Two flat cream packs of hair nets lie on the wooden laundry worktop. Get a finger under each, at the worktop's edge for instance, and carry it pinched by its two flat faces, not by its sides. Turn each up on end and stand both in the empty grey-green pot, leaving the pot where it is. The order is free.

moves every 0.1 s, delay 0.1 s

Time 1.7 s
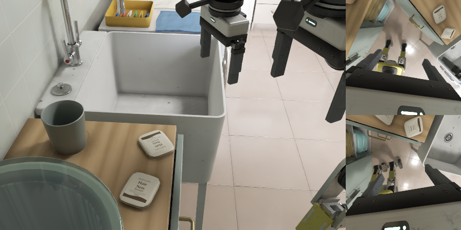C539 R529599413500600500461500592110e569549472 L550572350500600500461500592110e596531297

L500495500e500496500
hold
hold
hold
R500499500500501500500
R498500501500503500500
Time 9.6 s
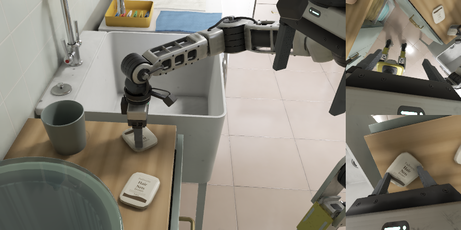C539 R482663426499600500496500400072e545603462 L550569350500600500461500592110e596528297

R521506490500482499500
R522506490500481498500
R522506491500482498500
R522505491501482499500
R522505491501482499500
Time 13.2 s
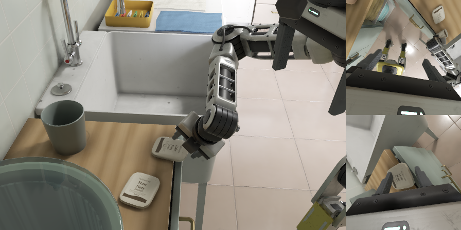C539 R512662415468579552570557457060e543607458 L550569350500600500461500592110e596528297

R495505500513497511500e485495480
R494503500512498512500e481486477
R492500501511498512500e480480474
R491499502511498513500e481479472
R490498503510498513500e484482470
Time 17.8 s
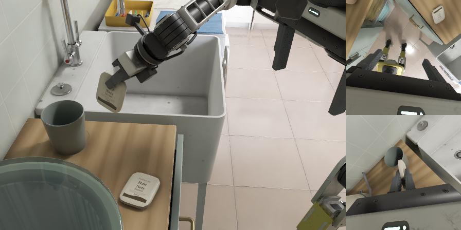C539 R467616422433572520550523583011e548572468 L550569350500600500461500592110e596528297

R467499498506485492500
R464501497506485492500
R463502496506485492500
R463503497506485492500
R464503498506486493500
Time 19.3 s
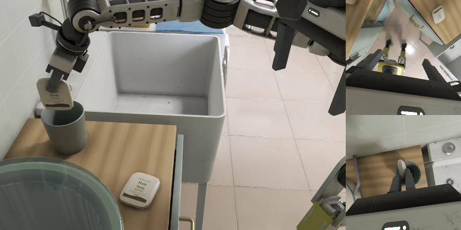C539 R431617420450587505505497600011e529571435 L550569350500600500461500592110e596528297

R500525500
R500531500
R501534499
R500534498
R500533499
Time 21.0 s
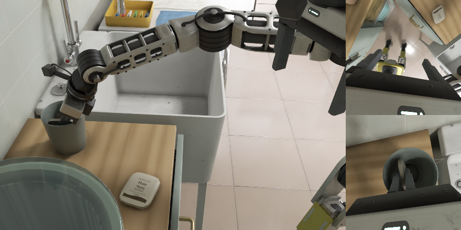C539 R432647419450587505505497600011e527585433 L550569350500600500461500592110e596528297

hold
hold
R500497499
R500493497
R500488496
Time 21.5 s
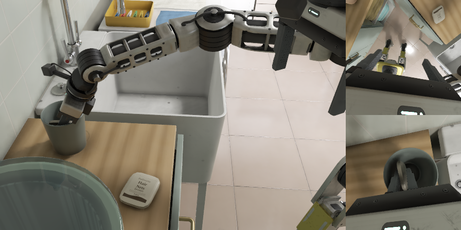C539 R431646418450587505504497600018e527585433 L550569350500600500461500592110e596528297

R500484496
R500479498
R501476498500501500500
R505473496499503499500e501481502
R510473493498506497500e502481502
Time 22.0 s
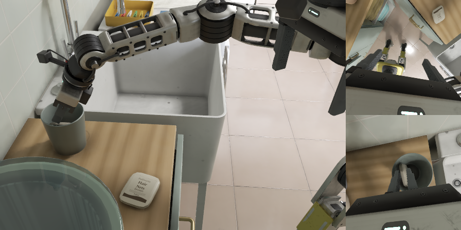C539 R432637417450587505505497600018e528580434 L550569350500600500461500592110e596528297

R520480488497510495500e502482504
R528489482496514493500e504485505
R533498478495516492500
R535506476495516492540
R535514477495516492540
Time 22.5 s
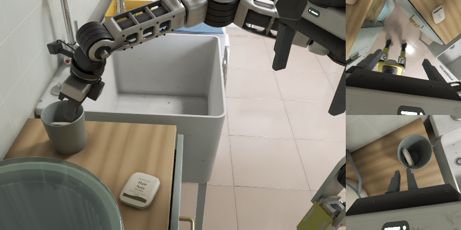C539 R443628409460591509525502597018e529571437 L550569350500600500461500592110e596528297

R535519478495516492540
R534521477495516492517
R533522477495516492500
R534522477494516492500
R534522477494516492500
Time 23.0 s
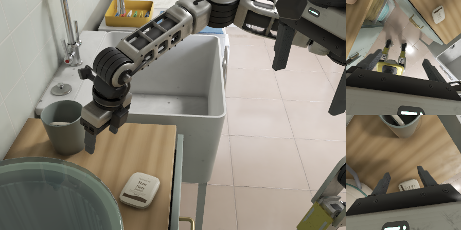C539 R464639395479597509556504583073e529572436 L550569350500600500461500592110e596528297

R532522478495516492500
R531523478495516492500
R528525481495516493500e498506495
R524528484495515493500
R517526488496512494500
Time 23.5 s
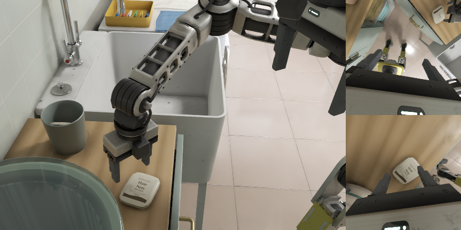C539 R481652383494600504579502562073e528576434 L550569350500600500461500592110e596528297

R511522492497509496500
R505512496498505498500
hold
hold
hold
R497505502
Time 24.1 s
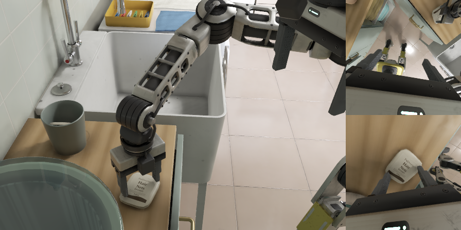C539 R485660380500600500585500553073e527580433 L550569350500600500461500592110e596528297

R495509503
R496510502
R498507501500501500500
R502506500500504500500
R504506500500508500500
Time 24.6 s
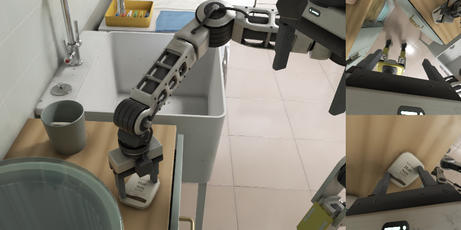C539 R483663381500600500585500552073e527582432 L550569350500600500461500592110e596528297

R508506500500512500500
R510506500500515500500
R511506500500517500500
R512506500500518500500
R512506500500518500500
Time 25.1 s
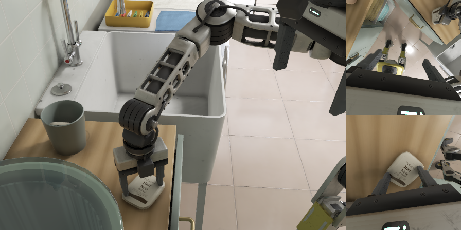C539 R486663381500600500594500535073e527581434 L550569350500600500461500592110e596528297

R512506500500518500500
R512506499500519500500
R512506500500519500500
R512506500500518500500e501495502
R512506500500518500500e501495502
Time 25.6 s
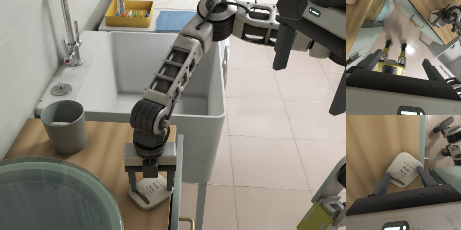C539 R491663381500600500600500502073e528580436 L550569350500600500461500592110e596528297

R512506500500518500500e501498503
R512506500500518500500e501501504
R512506500501517499500
R512506500501516499500
R510506500500514500500
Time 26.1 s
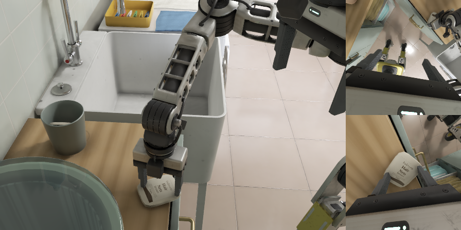C539 R497663380500600500594500466074e529578438 L550569350500600500461500592110e596528297

R508506501500510500500
R506506501501506499500
hold
hold
hold
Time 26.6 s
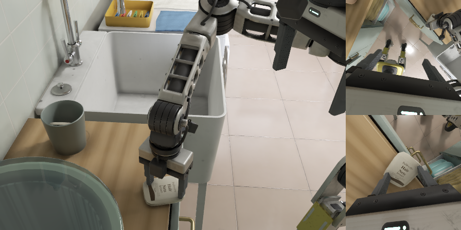C539 R499663380499600500588501452073e529577438 L550569350500600500461500592110e596528297

R503501501
R503497501501499500500
R504495503503498503500
R507495506506496506487
R510495508509494508500
R511495509512492509500
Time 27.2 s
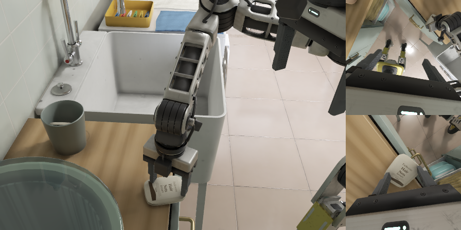C539 R502661382495600505589506455060e530575439 L550569350500600500461500592110e596528297

R511495509512492511500e499497495
R510496508512493511500e498500493
R506500505511493512500e496505489
R503503501510493513500e495508485
R503505499510494513500
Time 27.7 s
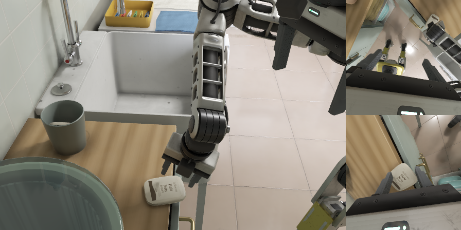C539 R507659386473593524590533472060e529574435 L550569350500600500461500592110e596528297

R502506499510494513500
R499505499509494514500e496512479
R497505499508495515500e496518483 Le500501501
R497505498508495515500e496516482
R495503497507495515500
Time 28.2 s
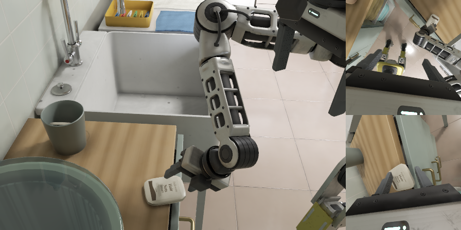C539 R507662385450579535582557488060e526580425 L550570350500600500461500592110e596529297

R494503497506496516500
R493501497505496516500
R492499498504496516500
R491498497503496517500
R492498497502497515500
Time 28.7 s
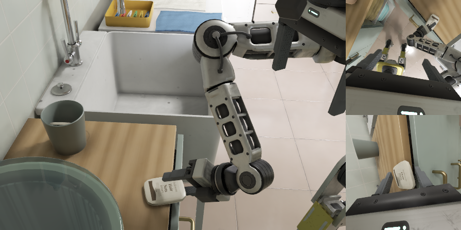C539 R504663384427557538562579502060e525586414 L550569350500600500461500592110e596528296

R494497498502498511500
R496495499502499504500
R497491499501499498500
R497487499501500493500
R497486500502500492500
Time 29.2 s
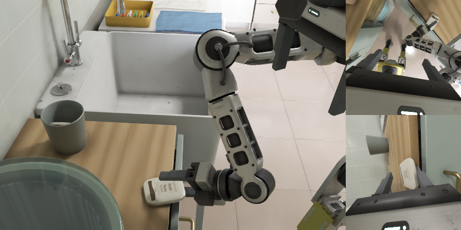C539 R500661383416540536546589508060e525587410 L550569350500600500461500592110e596528296

R496487500501500493500
R497490499501500494500
R498494499
hold
hold
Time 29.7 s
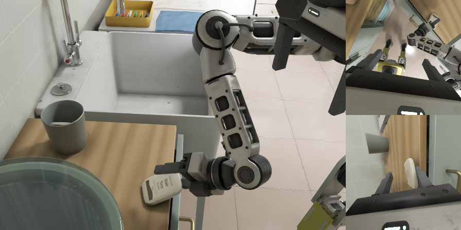C539 R499654382421550537556582510060e525580414 L550569350500600500461500592110e596528296

R500500500500500500460
R500500500500500500460
R500500500500500500469
hold
hold
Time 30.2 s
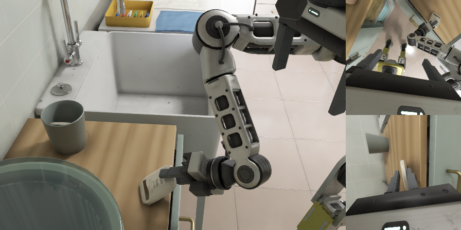C539 R499654382421550537557582510010e525580414 L550569350500600500461500592110e596528296

hold
hold
hold
R497494501502500498500
R494486503503501496500
R489479506505501494500
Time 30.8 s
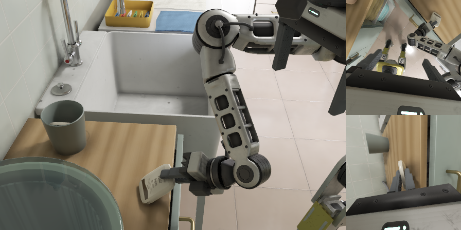C539 R498653382422550537557581511011e525579415 L550569350500600500461500592110e596528296

R483474509507500492500
R477471513508499491500
R474471515508497490500
R473472517508494489500e507485529
R473475517508491490500e507493532
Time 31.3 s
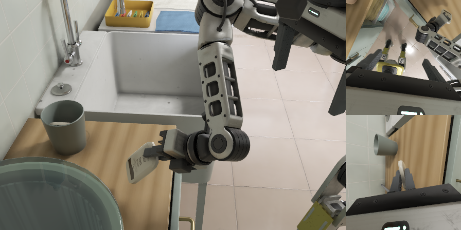C539 R488639388430556543569569521011e527567424 L550569350500600500461500592110e596528296

R475480516507488491500e508499534
R478482515506486493500e510499535
R479483515505484493500e511503534
R479484514505483493500e512503532
R480485514505483493500
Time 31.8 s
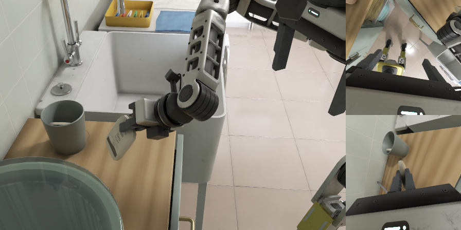C539 R476629396431563536572555542011e532566442 L550569350500600500461500592110e596528296

R480484514505483493500
R480484514506483493500
R480485514506483494500
R480486514505483493500
R480487515505483493500
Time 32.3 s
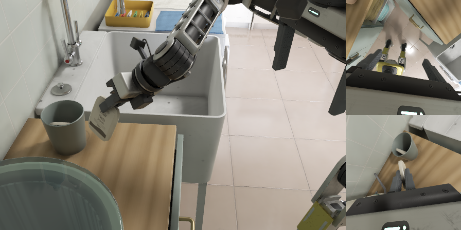C539 R464619405431570518559539571011e539565455 L550569350500600500461500592110e596528296

R478489516506483493500
R476493516506484493500
R473496517506484494500
R471499517507483494500
R470501518508483493500
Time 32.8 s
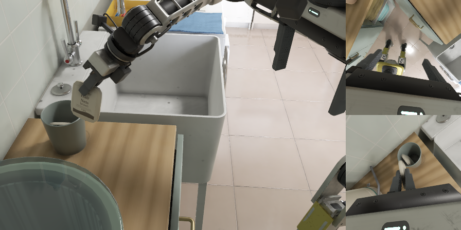C539 R451614414437578505538525589011e541565457 L550569350500600500461500592110e596528296

R470503518507484493500
R472503517507485494500
R475502517507486495500
R479501514505488496500
R484501510504491497500
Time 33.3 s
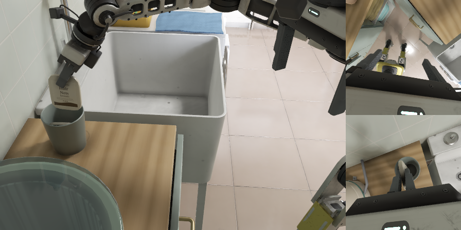C539 R436615423447585499513510599011e534568447 L550569350500600500461500592110e596528296

R491501506
hold
hold
hold
R501508501
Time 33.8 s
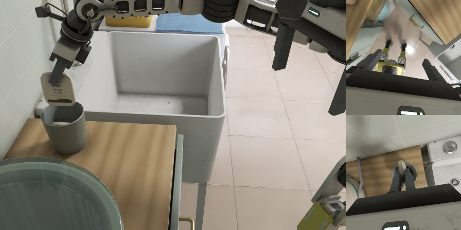C539 R432616426450586497505506600011e530570440 L550569350500600500461500592110e596528296

R501518501
R501527501500499500500
R501533500
R501536501
R500536501
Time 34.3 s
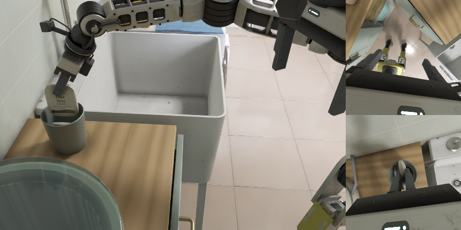C539 R432627426450586497504506600011e531574442 L550569350500600500461500592110e596528296

R500532500
R500527498
R500520496
R500514494
R500510494
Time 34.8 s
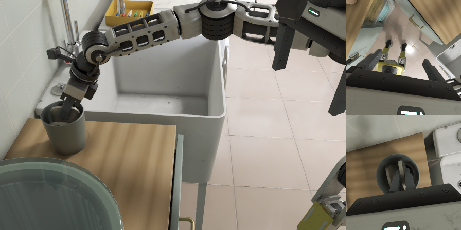C539 R432643426450586497504506600011e530582441 L550569350500600500461500592110e596528296

R500507495
hold
hold
R500500500
hold
R500500500500500500507
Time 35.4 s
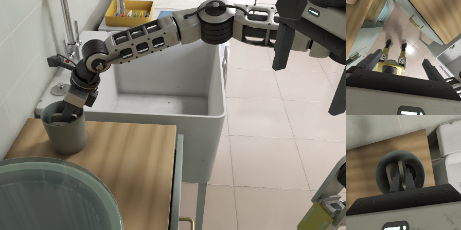C539 R432646424450586497504506600011e529583439 L550569350500600500461500592110e596528296

hold
hold
hold
hold
R500497502
R500494505
